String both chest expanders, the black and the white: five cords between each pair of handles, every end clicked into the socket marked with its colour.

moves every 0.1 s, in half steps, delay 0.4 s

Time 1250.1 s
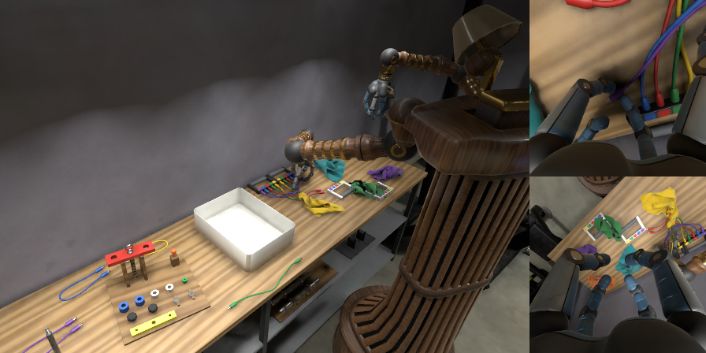C532 R648664675500600500421500562044t500468678i531500679m500531678r468500679e750611691 L569782701500600500459500409163t500648655i519500679m500466632r481500679e545684603

Lr495499501
hold
Li492500499r508500499
Li486500494r514501494
Li487500494
Li494500496r506500496
L502500498i495500497
Li495500498r505500497
Li496500498r505500498
Li496500499
Li497500499r505500498
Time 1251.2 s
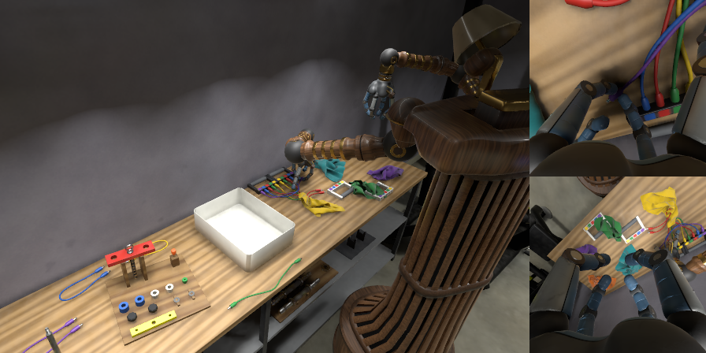C532 R648664675500600500421500562044t500468678i531500679m500531678r468500679e750611691 L569782701500600500459500409163t500648655i515500678m500466632r485500678e545684603

Lr504500498
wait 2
L502492498
L502484498
L502478500i495500498
L504478499i493500497
L504484499i491500496
Li490500495
Li490500495
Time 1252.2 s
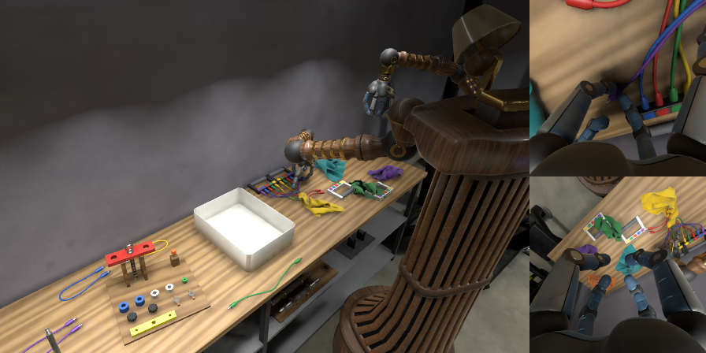C532 R648665675500600500421500562044t500468678i531500679m500531678r468500679e750611691 L569781701500600500459500409163t500648655i515500679m500466632r485500678e544683603

Lr506500497
hold
hold
hold
L502490498
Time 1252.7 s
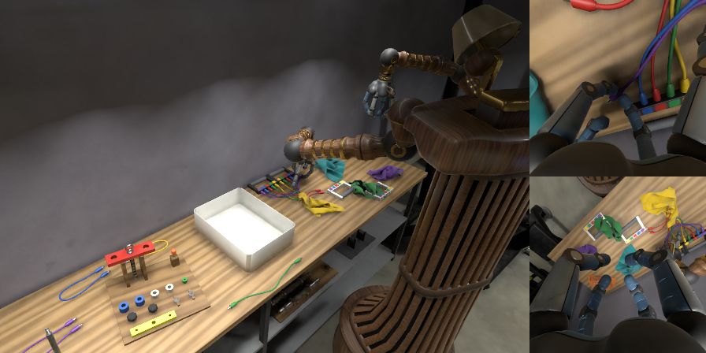C532 R648664675500600500421500562044t500468678i531500679m500531678r468500679e750611691 L569778701500600500459500409163t500648655i513500678m500466632r484500679e544682603

L500480498502500502500
L492474503503502508500
L481474511506506513500
L472482518509510519500
L464494519511512523500
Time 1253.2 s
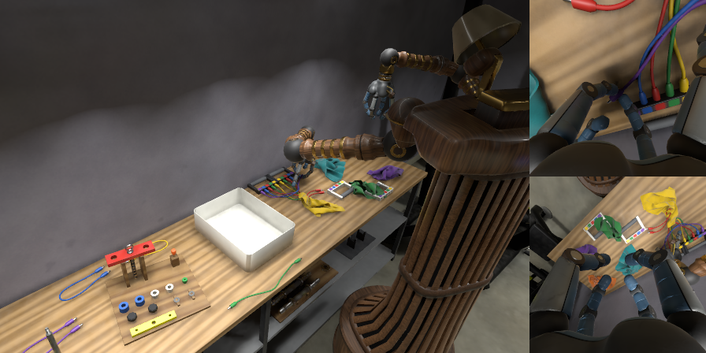C532 R648664675500600500421500562044t500468678i531500679m500531678r468500679e750611691 L569777701500600500459500409163t500648655i512500678m500466632r484500679e544682603

L462500520511512523500e501486510
L466500519511510521500e501486510
L481504511508506513500
L494510503503502506500
hold
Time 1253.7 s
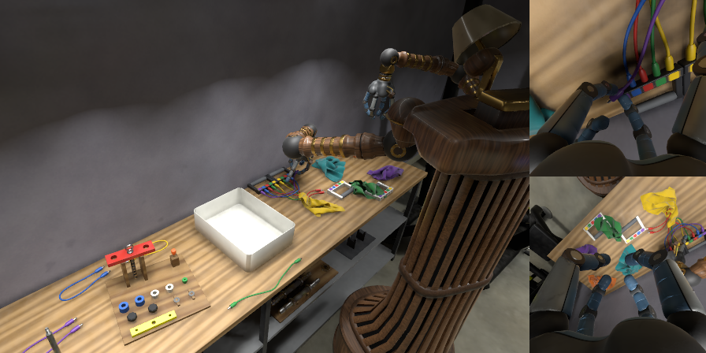C532 R648664675500600500421500562044t500468678i531500679m500531678r468500679e750611691 L561773706485599508452500412163t500648655i512500678m500466632r484500679e542678603

hold
hold
L502498498
hold
hold
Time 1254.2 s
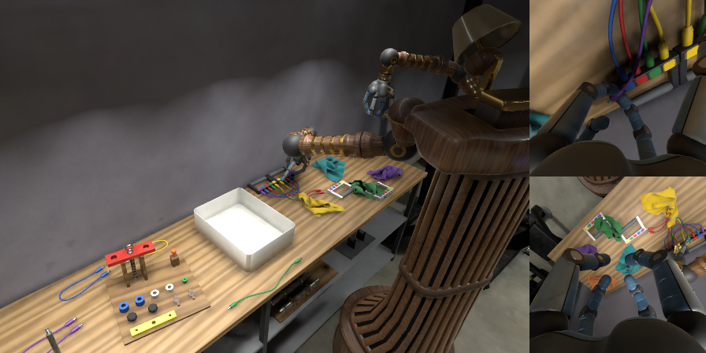C532 R648664675500600500421500562044t500468678i531500679m500531678r468500679e750611691 L556775708477597513449499414163t500648655i512500678m500466632r484500679e542676604

hold
L506500497502498502500
L505504495
L505504495
L504502497503500504500
L504506497
L504506497501500504500
L502508498
